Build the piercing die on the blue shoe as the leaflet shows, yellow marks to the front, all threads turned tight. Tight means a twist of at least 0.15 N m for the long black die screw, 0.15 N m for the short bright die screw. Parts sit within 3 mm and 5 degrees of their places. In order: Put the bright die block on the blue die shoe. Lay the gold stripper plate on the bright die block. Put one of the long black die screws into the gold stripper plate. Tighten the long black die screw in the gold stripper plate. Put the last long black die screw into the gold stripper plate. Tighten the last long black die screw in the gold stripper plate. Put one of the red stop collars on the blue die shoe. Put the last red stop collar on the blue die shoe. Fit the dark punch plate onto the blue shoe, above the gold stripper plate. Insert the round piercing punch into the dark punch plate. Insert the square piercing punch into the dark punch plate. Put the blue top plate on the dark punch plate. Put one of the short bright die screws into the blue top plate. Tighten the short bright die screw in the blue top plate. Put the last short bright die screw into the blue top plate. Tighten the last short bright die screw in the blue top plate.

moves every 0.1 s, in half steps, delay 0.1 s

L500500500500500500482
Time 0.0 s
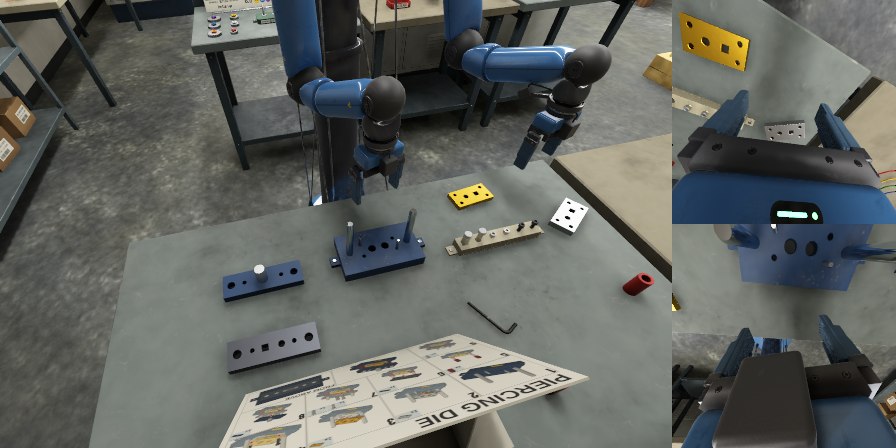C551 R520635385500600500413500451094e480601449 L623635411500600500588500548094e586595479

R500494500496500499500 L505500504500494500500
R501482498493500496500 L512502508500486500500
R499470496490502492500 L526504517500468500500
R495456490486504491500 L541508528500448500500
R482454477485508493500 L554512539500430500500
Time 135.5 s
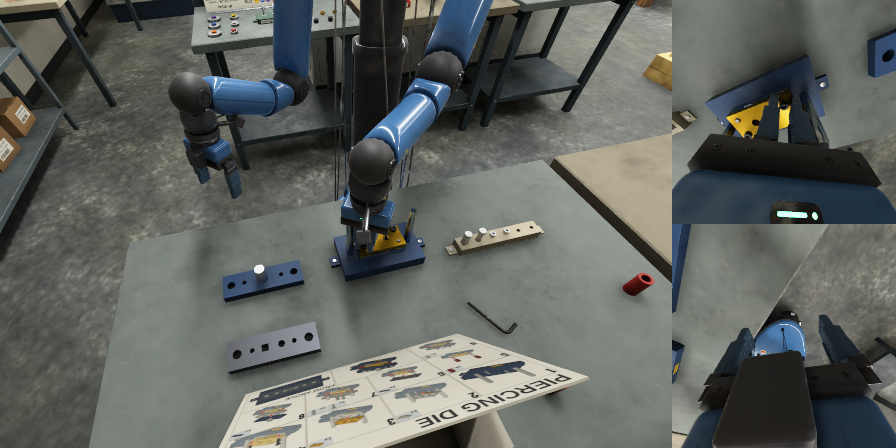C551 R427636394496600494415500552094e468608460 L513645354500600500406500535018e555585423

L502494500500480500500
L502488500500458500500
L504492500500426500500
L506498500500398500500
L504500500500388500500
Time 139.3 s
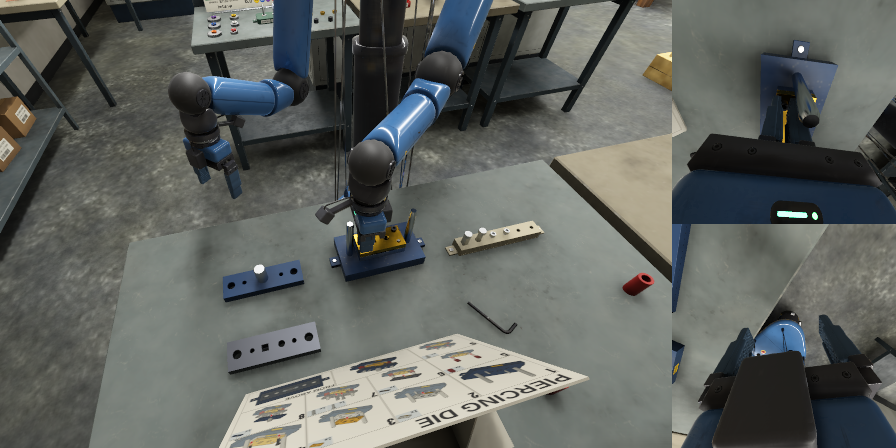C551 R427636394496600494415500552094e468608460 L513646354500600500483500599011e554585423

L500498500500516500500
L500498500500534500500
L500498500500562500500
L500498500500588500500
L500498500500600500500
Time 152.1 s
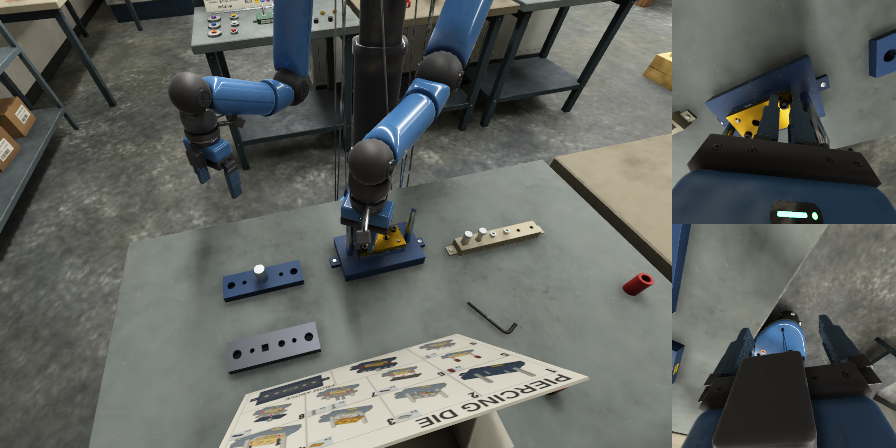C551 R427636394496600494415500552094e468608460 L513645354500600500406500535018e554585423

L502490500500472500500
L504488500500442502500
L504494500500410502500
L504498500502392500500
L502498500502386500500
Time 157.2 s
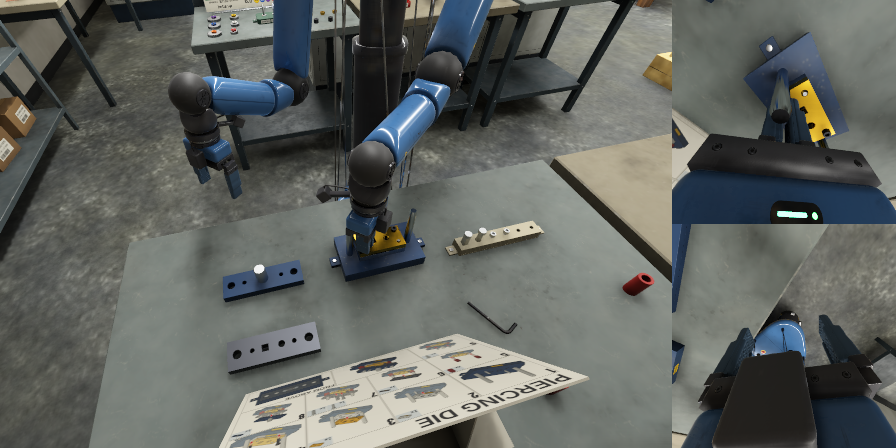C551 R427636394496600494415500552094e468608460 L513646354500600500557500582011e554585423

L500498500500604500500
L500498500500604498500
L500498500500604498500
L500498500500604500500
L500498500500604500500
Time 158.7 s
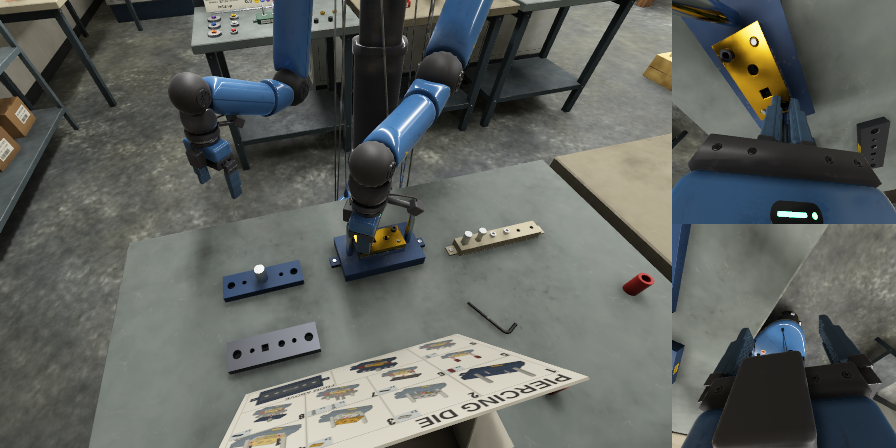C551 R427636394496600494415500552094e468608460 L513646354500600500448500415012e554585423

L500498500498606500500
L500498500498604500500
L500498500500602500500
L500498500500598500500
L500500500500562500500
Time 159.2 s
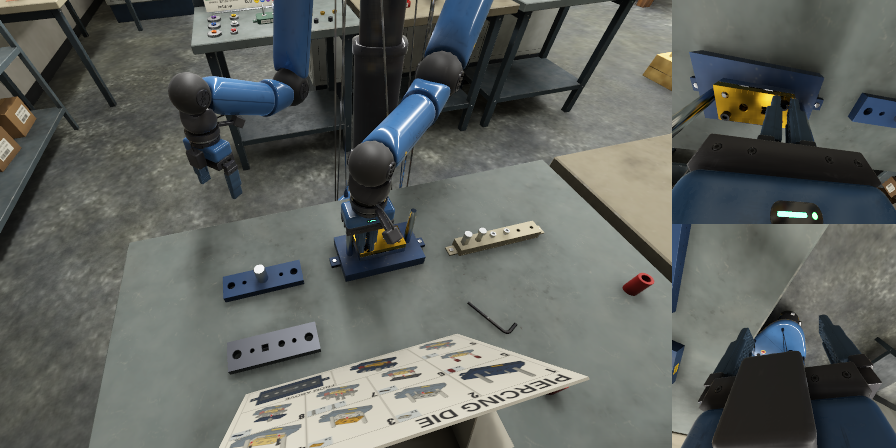C551 R427636394496600494415500552094e468608460 L513646354500600500401500487012e554585423

hold
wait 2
L500500502500500500510
L500500502500500500506
hold
hold
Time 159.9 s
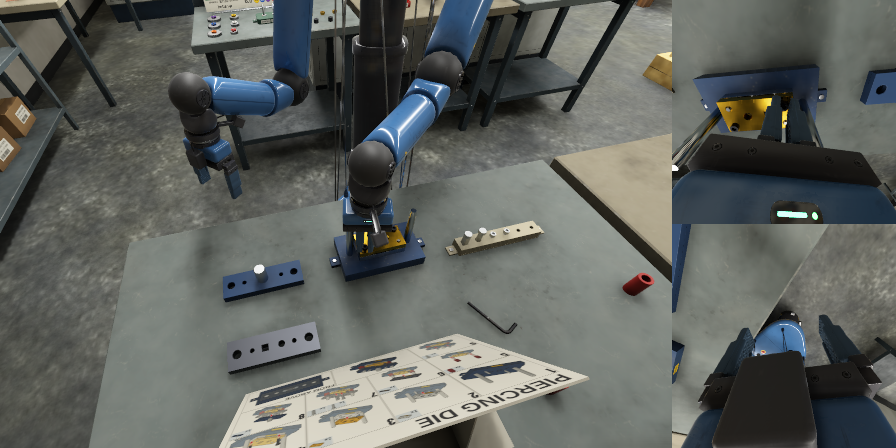C551 R427636394496600494415500552094e468608460 L513646354500600500400500504021e554585423

hold
hold
hold
hold
L500488500
L500474500
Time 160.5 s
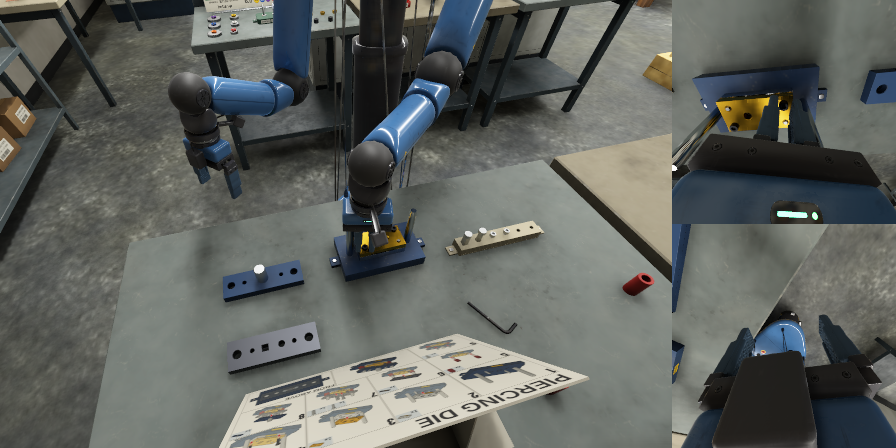C551 R427636394496600494415500552094e468608460 L513646354500600500400500504018e554585423

L500458500
L502444500
L500436500
L500438500
L500454500
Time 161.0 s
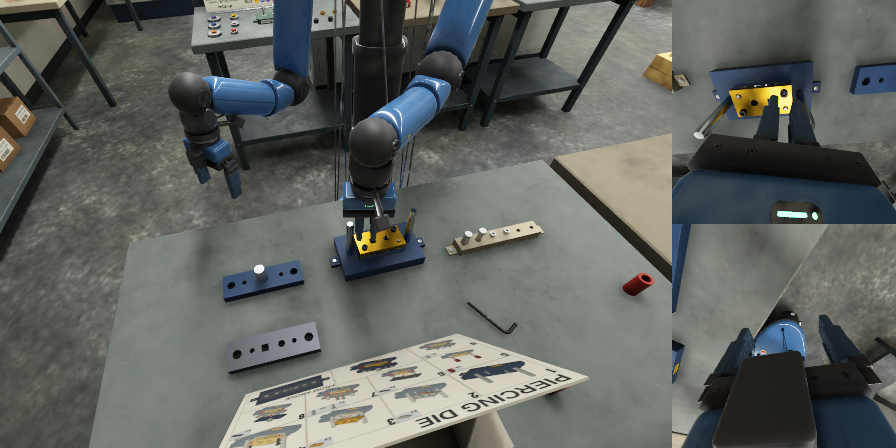C551 R427636394496600494415500552094e468608460 L513632354500600500400500504018e554584422

L500470500
L500486500
hold
hold
L504492498500500500530
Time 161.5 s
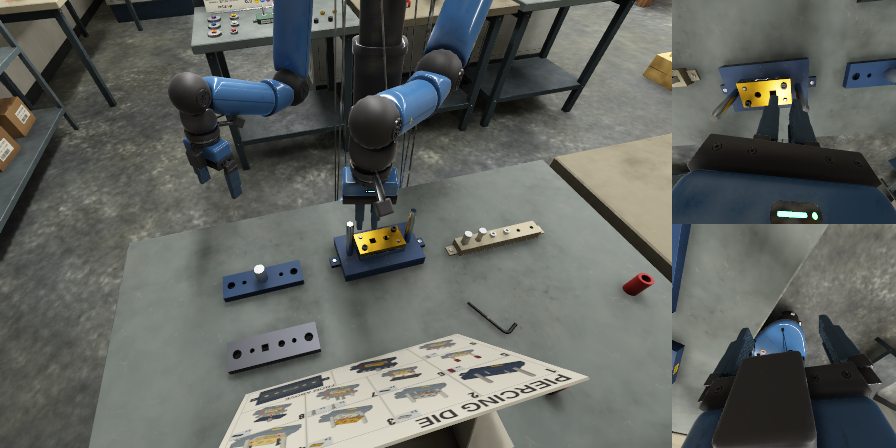C551 R427636394496600494415500552094e468608460 L513627354500600500400500504018e554584422

L512486494500498500500
L528484481498494498500
L547484469496490496500
L569490456496486496500
L585498450496484496500
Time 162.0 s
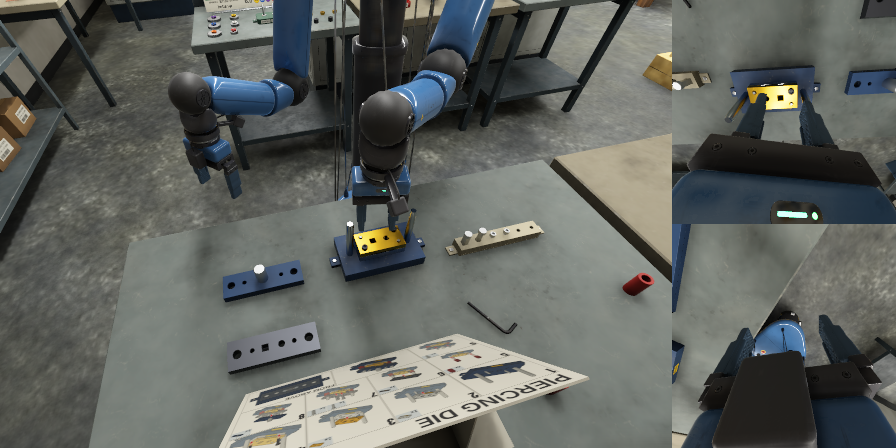C551 R427636394496600494415500552094e468608460 L519623350502600498400502500048e556583420

L591506448494482494500
L593508450492482494500
L595510456492482494500
L599512459494482494500
L601512463494482496500
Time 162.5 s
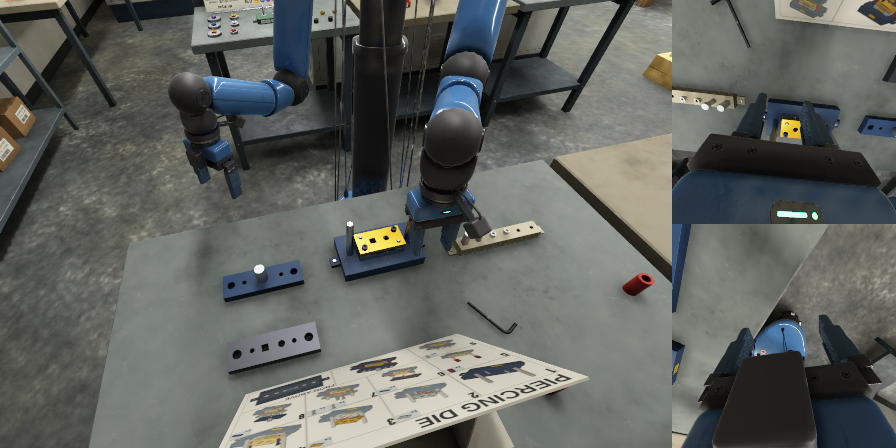C551 R427636394496600494415500552094e468608460 L547625335507599493402506481048e568582414

L601510465492482496500
L603510471492482494500
L603510475492482494500
L606512479492482496500
L606512483492484496500
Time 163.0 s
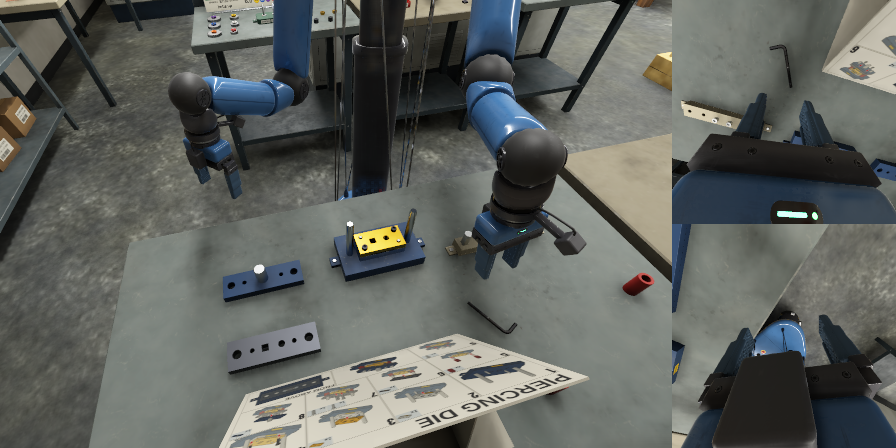C551 R427636394496600494415500552094e468608460 L575628327513598488407508464048e580584412

L608512487492484496500
L608510489492482496500
L608510495490482496500
L608510499490482496500
L610510503490482496500
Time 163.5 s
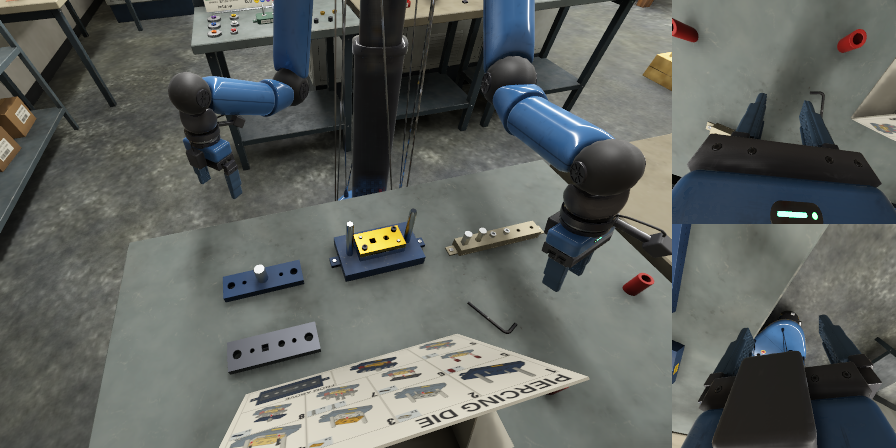C551 R427636394496600494415500552094e468608460 L605632324518597483415507448048e592585414

L608510509492484496500
L608512513492484498500
L608512515490482498500
L609510521490482496500
L605512525490484496500
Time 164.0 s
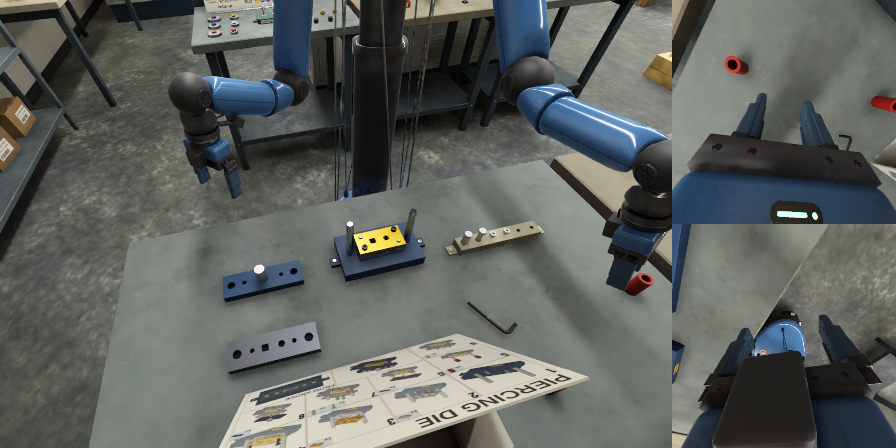C551 R427636394496600494415500552094e468608460 L636635327524595478425504434048e603587418

L589518524492486498500
L571524520494490498500
L544524513494494498500
L520524507
L508514502500498500500
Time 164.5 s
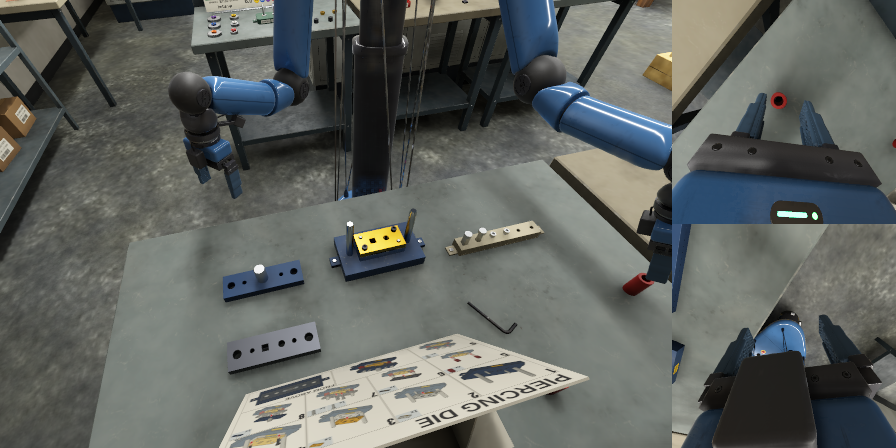C551 R427636394496600494415500552094e468608460 L655641332527593474432500427048e609589422

L502506500
hold
hold
hold
L500502500
L502508500
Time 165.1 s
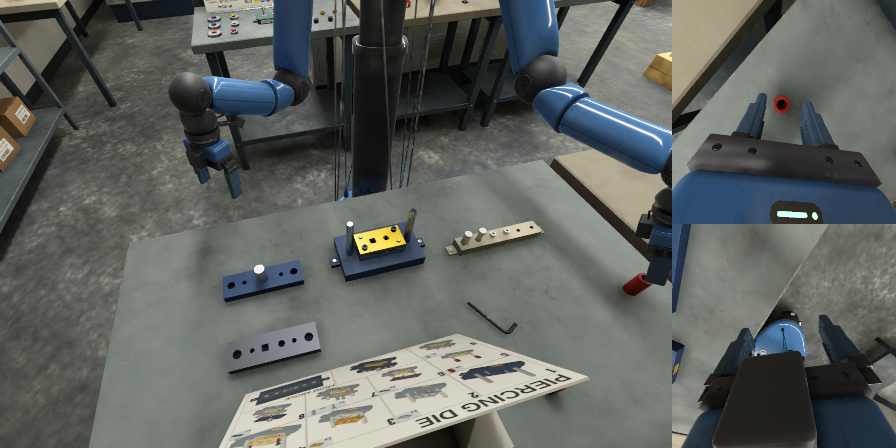C551 R427636394496600494415500552094e468608460 L656643332527593475432500427048e610588422

L504516498
L504522498
L502526498498500498500
L502526500
L500518500500500500500
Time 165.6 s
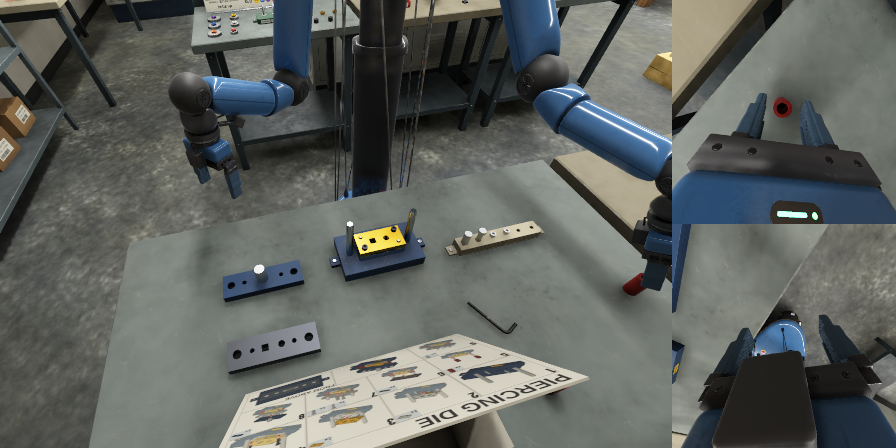C551 R427636394496600494415500552094e468608460 L657649332528592474432500427048e610588421

L500508500
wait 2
L500500500
hold
L500500500500500500460
L500500502500500500460
L500498502500500500460
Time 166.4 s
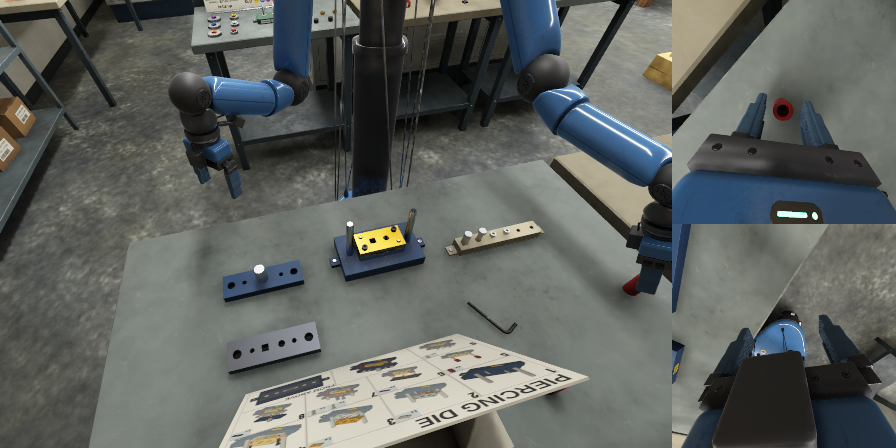C551 R427636394496600494415500552094e468608460 L657651332528593474432500427048e610588421

hold
L500500500500500500467
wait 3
L500500500
hold
hold
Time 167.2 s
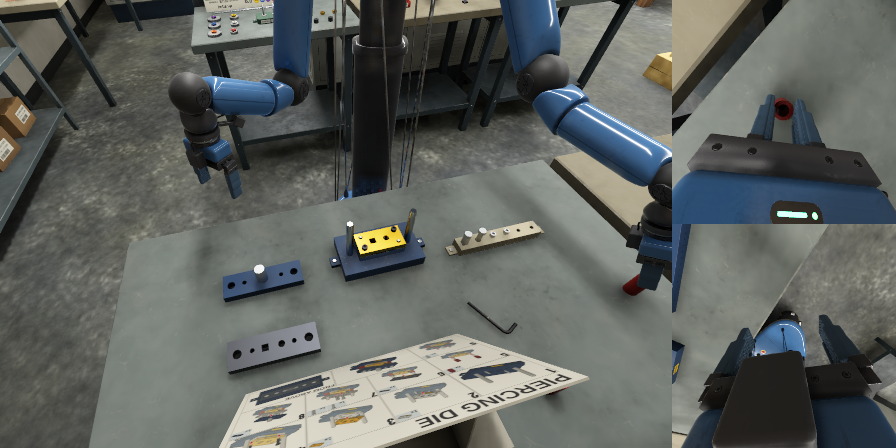C551 R427636394496600494415500552094e468608460 L657651332528593474432500427027e610588421

L500494500
L498488500
L494474498
L484464498500502500500
L462458495500508500500
L438458494502512500500
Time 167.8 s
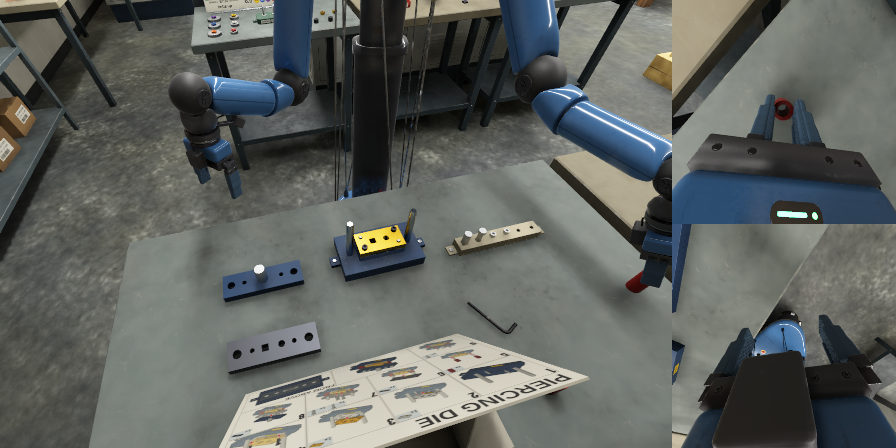C551 R427636394496600494415500552094e468608460 L655646332528593474432500427027e609589421

L414464492502514502500
L398468493502516502500
L392470497502518502500
L392470499502520502500
L394470503502520502500
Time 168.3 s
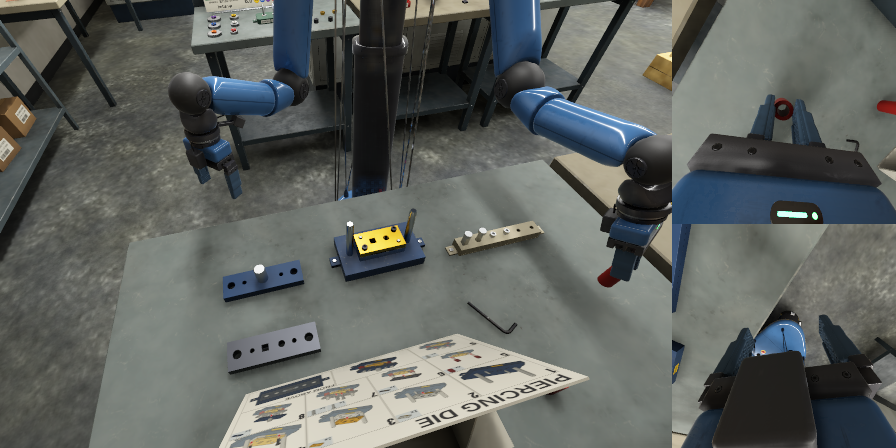C551 R427636394496600494415500552094e468608460 L631636330523593472422500438027e600593424

L394470509500520500500
L396470513500520500500
L398472517502520502500
L398470519500520502500
L401472523500520500500
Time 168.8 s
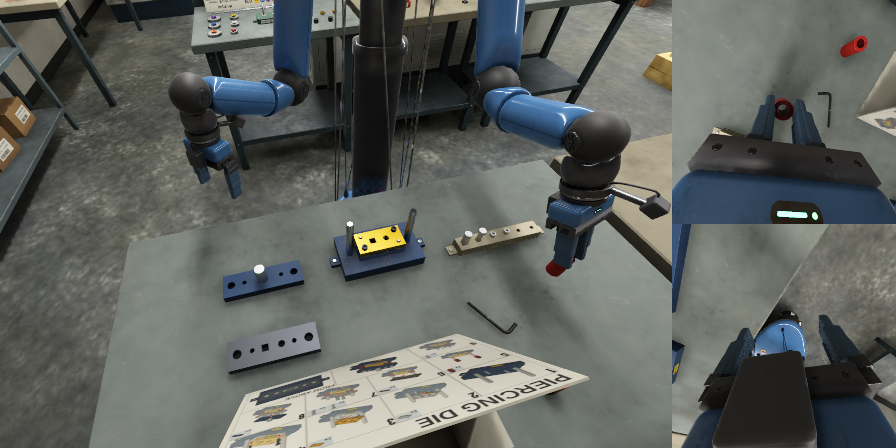C551 R427636394496600494415500552094e468608460 L599627333516594469410500456027e587597428

L405470526500520500500
L407470530500518502500
L409470534500518502500
L411470538500520500500
L413470542500520500500
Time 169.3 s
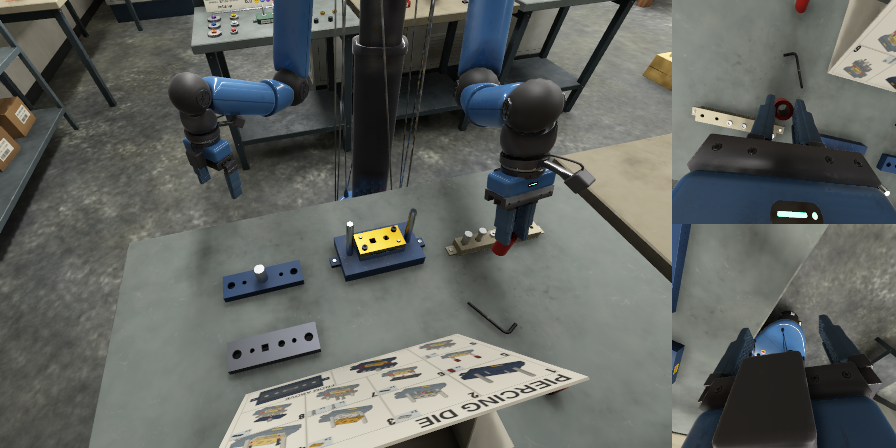C551 R427636394496600494415500552094e468608460 L575620340510594466404500471027e580599432

L415472544498520500500
L417472548498520500500
L419474552498520500500
L423482554498520500500
L431490552498518500500
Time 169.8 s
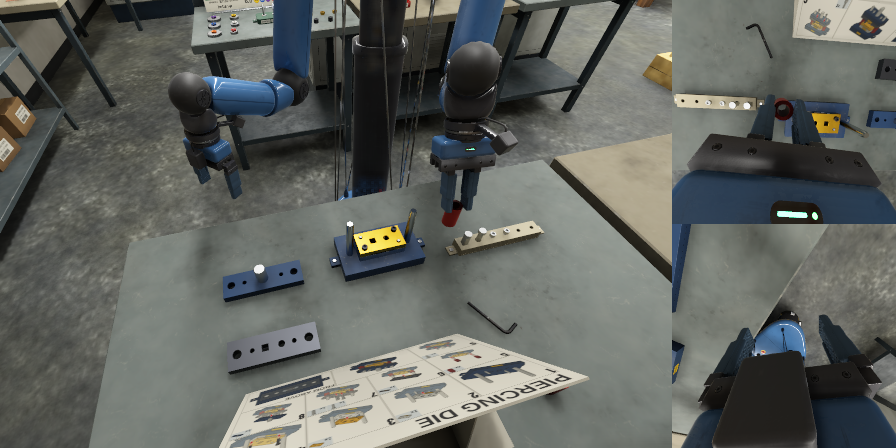C551 R427636394496600494415500552094e468608460 L551612353504593463400500490027e573601438

L445500543498516500500
L463510531500512500500
L480514515
L492514504
L498510502
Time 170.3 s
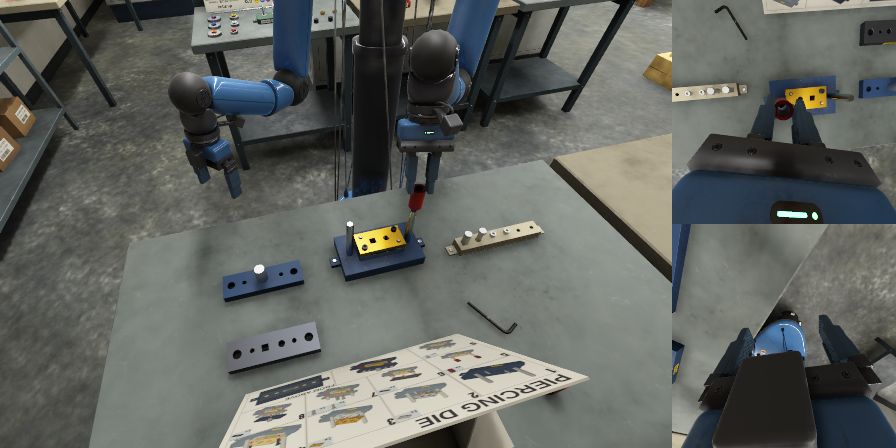C551 R427636394496600494415500552094e468608460 L538614363500593462400501503027e570603445

hold
hold
hold
hold
L502500500
L502504500498500500500
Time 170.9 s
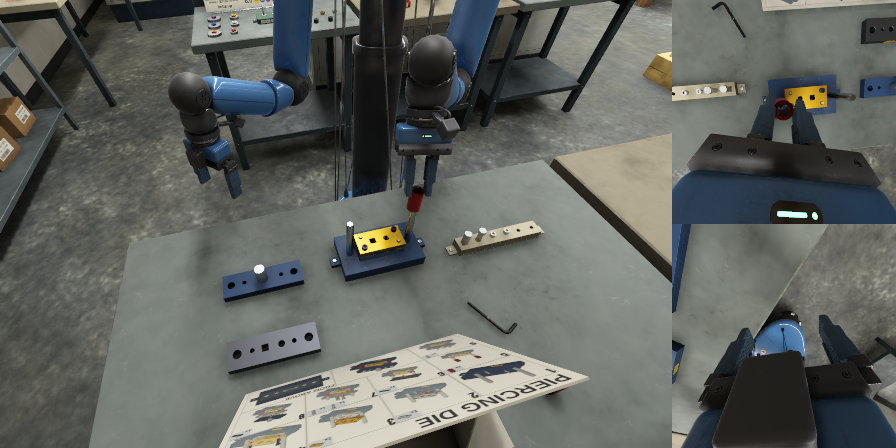C551 R427636394496600494415500552094e468608460 L538615363499593462400500503027e570603445

L502508500
L502510502
L502514502
L502520502
L500528500
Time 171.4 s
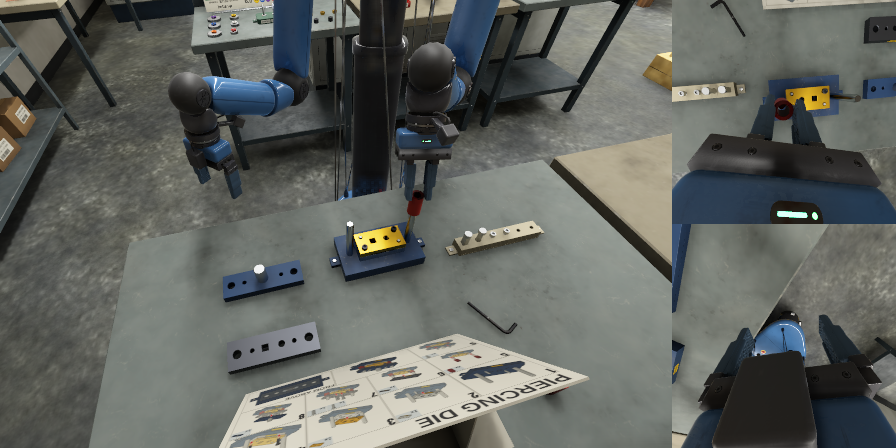C551 R427636394496600494415500552094e468608460 L538618363499592461400500503027e571604447

L500534500
L500536500
L500538502
L500536502
L500536502
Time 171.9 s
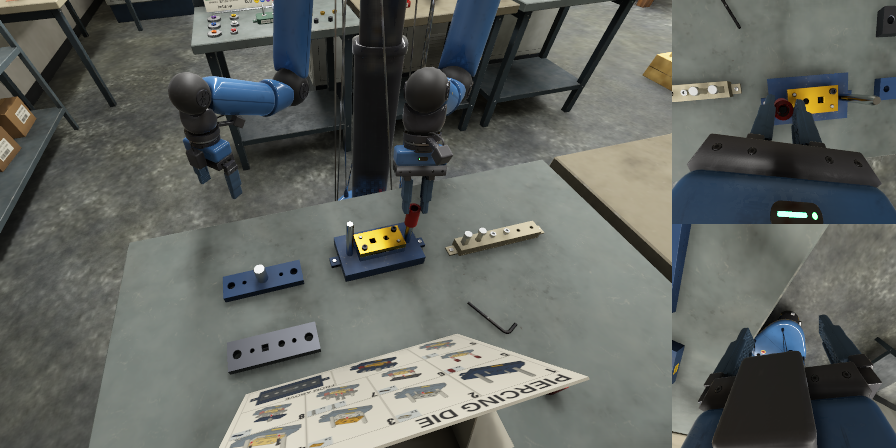C551 R427636394496600494415500552094e468608460 L538629363499592461400500502027e574606451

L500536500
L500538500
L500536500
L500536500
L500530500
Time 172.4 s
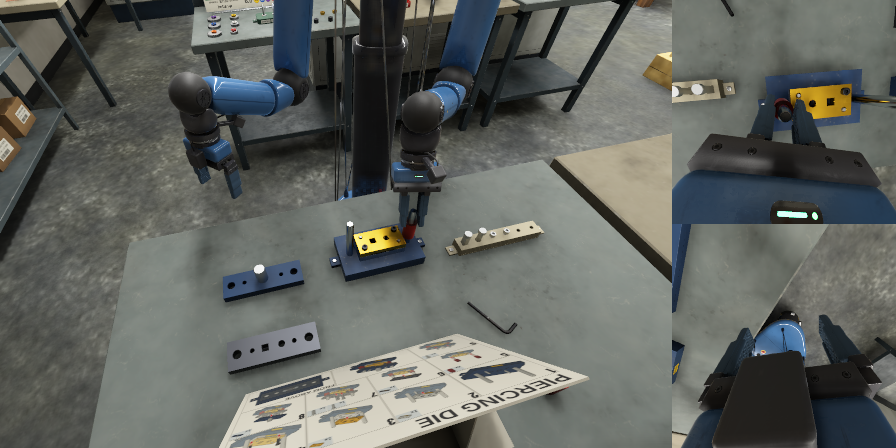C551 R427636394496600494415500552094e468608460 L538639363499592461400500503027e575607454

L500524500
L500514500
L500506500
hold
L500504500500502500500
hold
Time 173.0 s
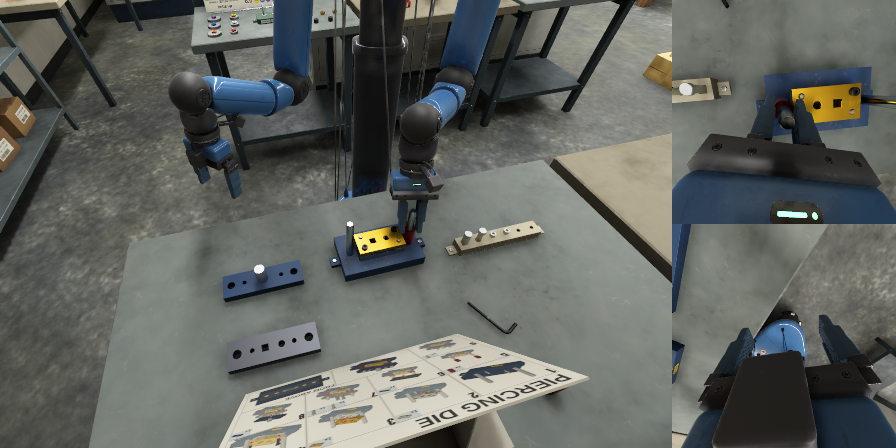C551 R427636394496600494415500552094e468608460 L538644363499592461400500503027e576607455

hold
L500502500500500500515
L500500500
hold
hold
hold
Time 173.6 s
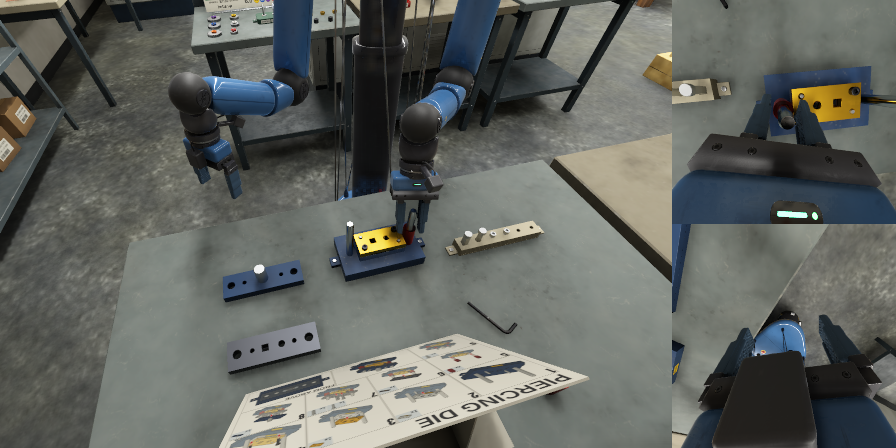C551 R427636394496600494415500552094e468608460 L538644363499592461400500503042e576607455

hold
hold
L500488500500500500506
L500474500
L500456502
L502440500
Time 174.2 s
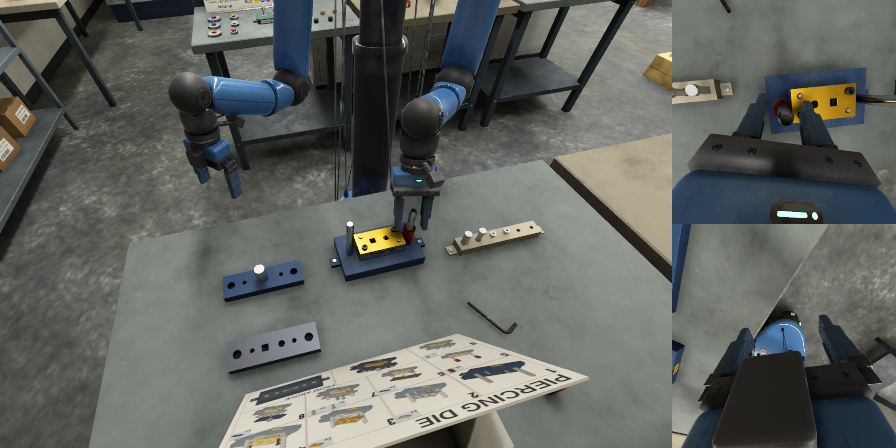C551 R427636394496600494415500552094e468608460 L538638363499592461400500503048e575607454

L506430494500498500500
L516432488502496500500
L531446471502490500500
L549466455502486500500
L565486442502482500500
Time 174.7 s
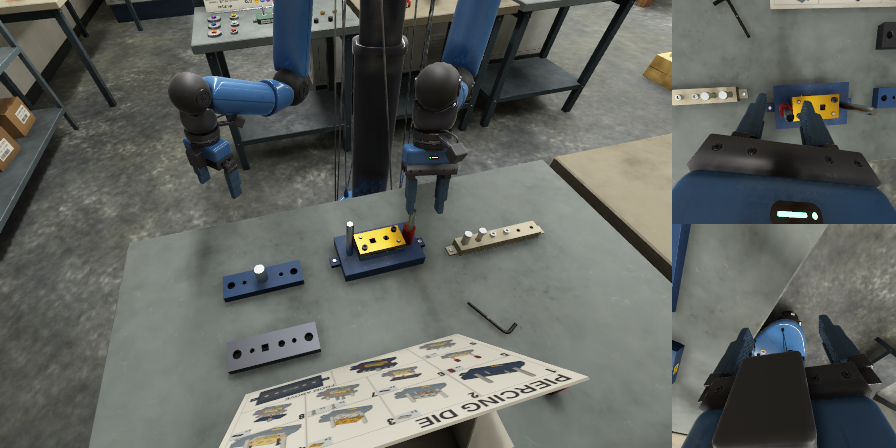C551 R427636394496600494415500552094e468608460 L543623359501592462400500498048e573605447

L576500434502480502500
L580506434502480502500
L582510440502480500500
L585512446500480500500
L587514450500480500500
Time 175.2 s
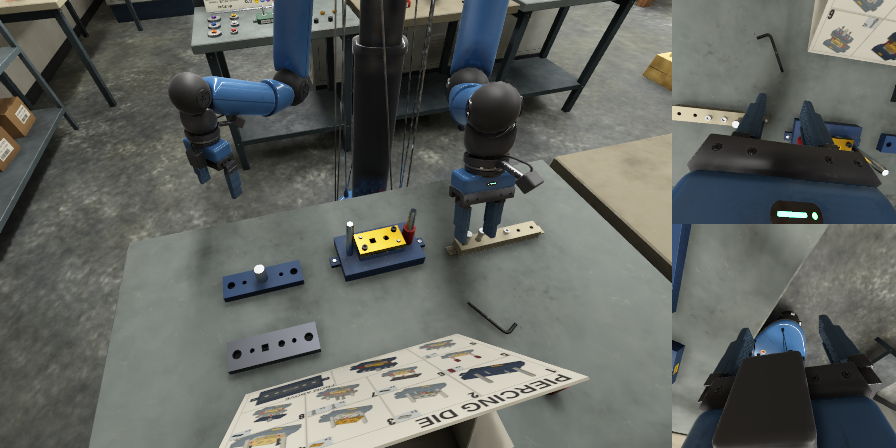C551 R427636394496600494415500552094e468608460 L568625340507593465403499477048e578599433

L589514454500480498500
L593516456500480498500
L597516460500480500500
L599514463498480500500
L603514467498480498500
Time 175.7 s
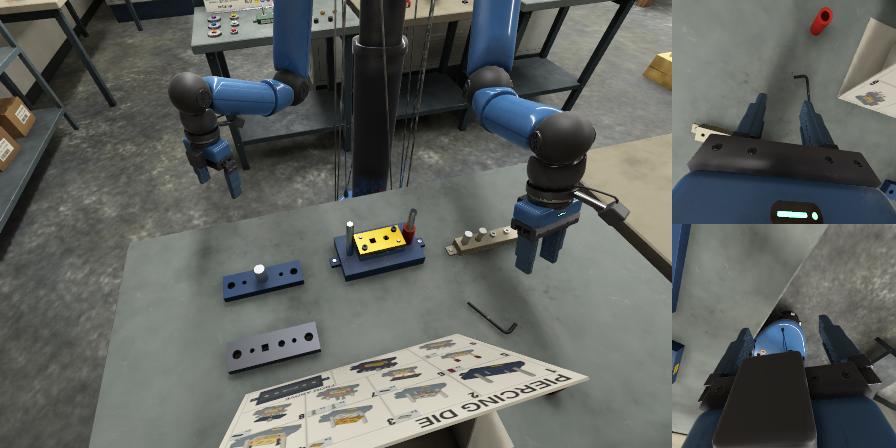C551 R427636394496600494415500552094e468608460 L594629328514594468409499459048e587594424

L605514471500480498500
L607514475498482500500
L608514479498482500500
L612514483498480498500
L612514487498480498500
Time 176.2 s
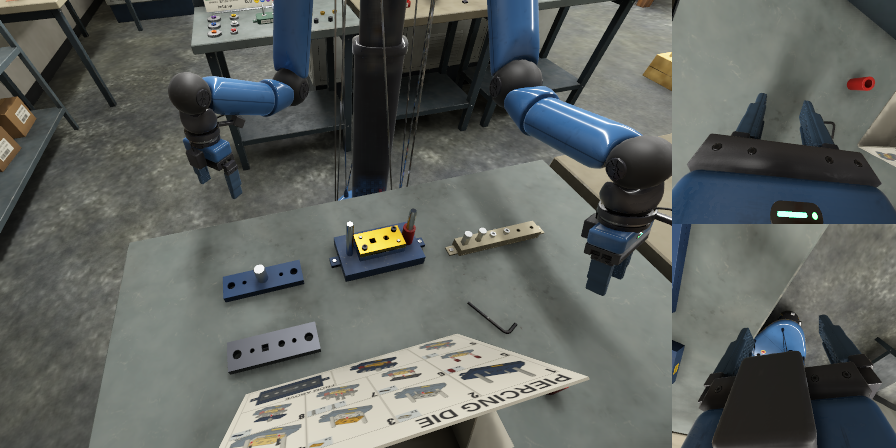C551 R427636394496600494415500552094e468608460 L624633321521593470418500443048e598587417

L602514493498482498500
L588510496498486498500
L562506498498490498500
L536502499
L514500500500498500500
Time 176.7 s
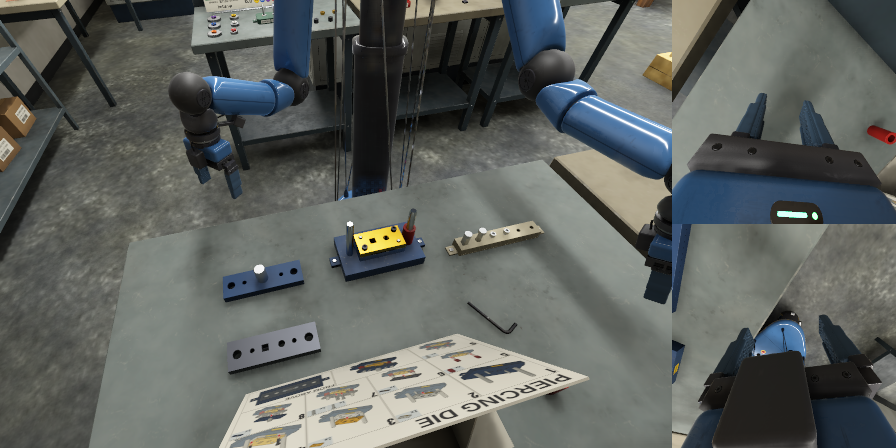C551 R427636394496600494415500552094e468608460 L645636320525593472425500433048e606582413

L502498500500498500500
hold
hold
B500500499
B503499490
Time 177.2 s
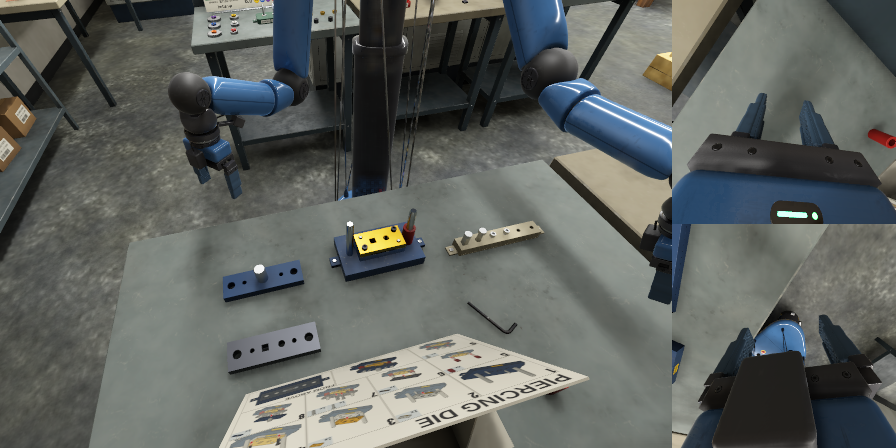C551 R427636394496600494415500552094e468608461 L646636320525593472426500433048e607581413

B508498473
B514497456
B518496445
B519495441
B517495444
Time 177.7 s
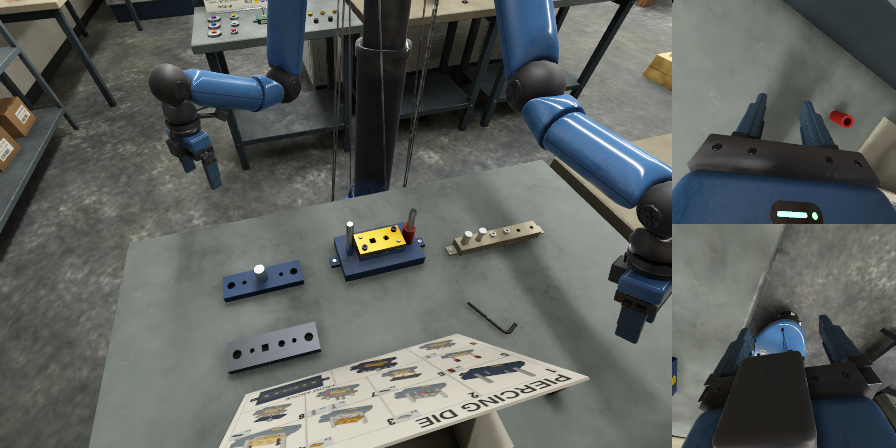C551 R409636406495600495425500566094e460608465 L612636296520593468416499446048e589581394

B514496454
B509498469
L506496507 B503500487
hold
hold
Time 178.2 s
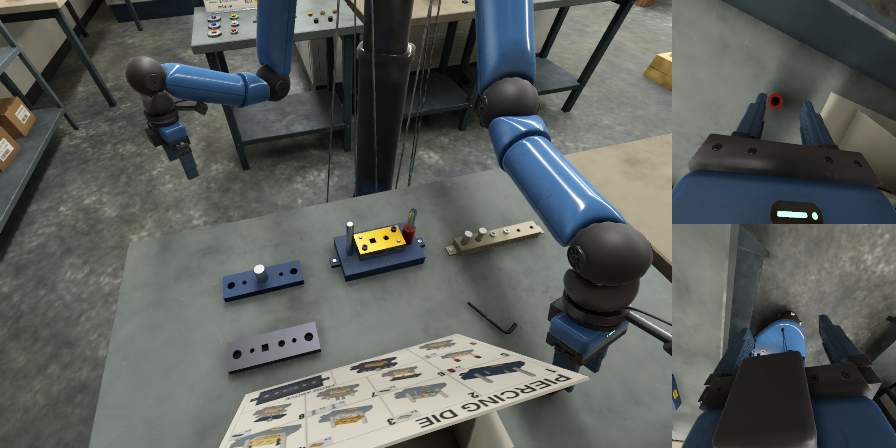C551 R399636415495600495431500573094e456608468 L590636285517593466411500455048e578581385

hold
hold
hold
hold
hold
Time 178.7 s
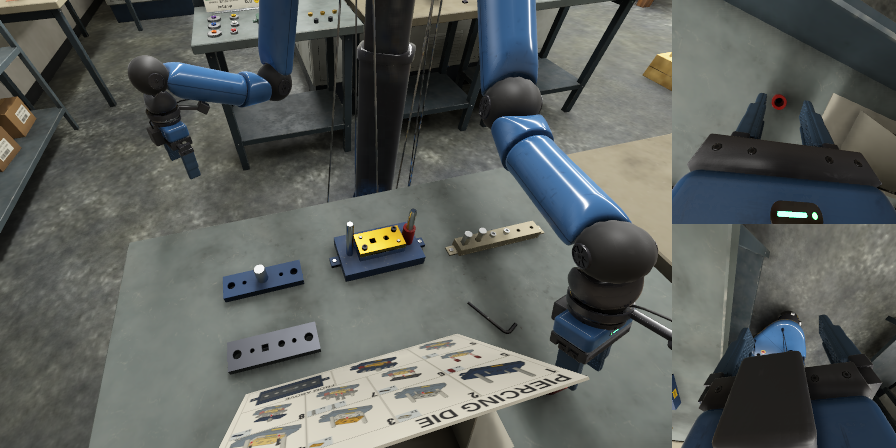C551 R399636414495600495431500573094e456608468 L590636285517593466411500455048e578581385

hold
hold
L502508501
L503518503
L505526503
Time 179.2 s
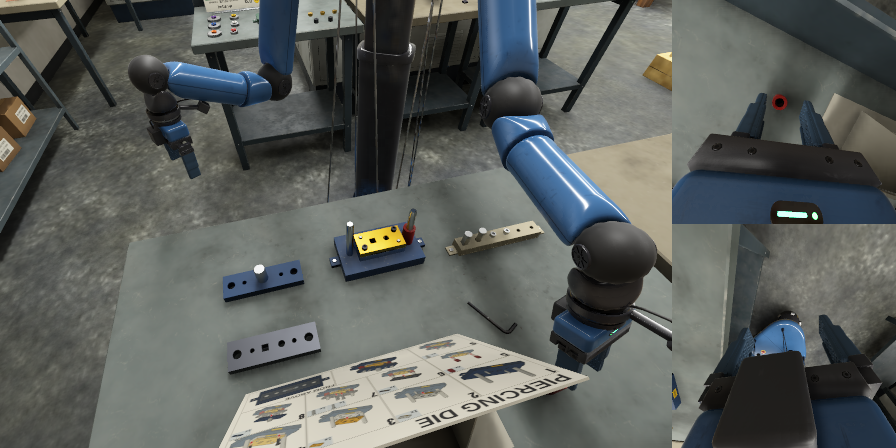C551 R399636414495600495431500573094e456608468 L591638286517593466411500455048e578582385

L505528503
L502520501
L502510501
hold
hold
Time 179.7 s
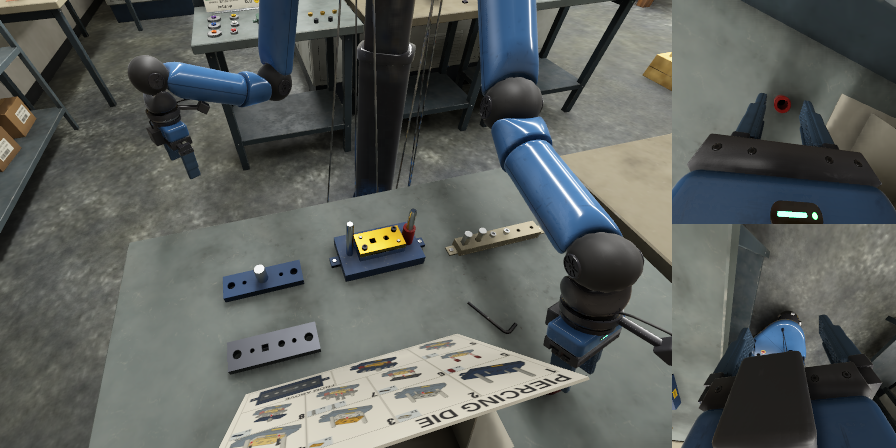C551 R399636414495600495431500573094e456608468 L592643286517593466411500455048e578582385

hold
hold
hold
L498500501
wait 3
L499502498
L501506498502498499500
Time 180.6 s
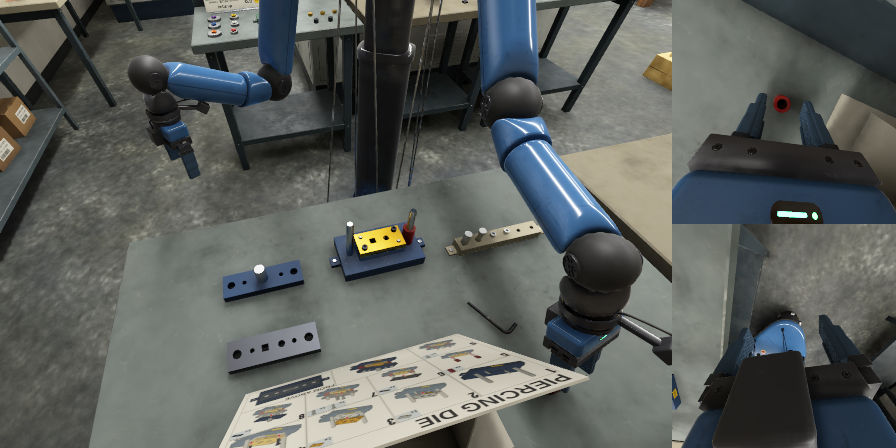C551 R399636414495600495431500573094e456608468 L591643286517593466411500455048e578581385

L503516495
L503522495
L501526498
L500526500
L500518500
